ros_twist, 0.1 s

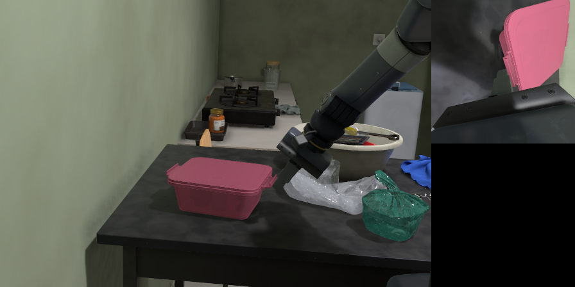R 466 349 820, 18 51 -84, 19 82 54, 0. Camera -689 404 1206, 96 8 -25, 9 -100 4

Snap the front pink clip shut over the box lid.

twist: {linear: {x: 0.000, y: -0.002, z: 0.041}, angular: {x: 0.00, y: 0.00, z: 0.00}}
gripper: {position: 0.001}
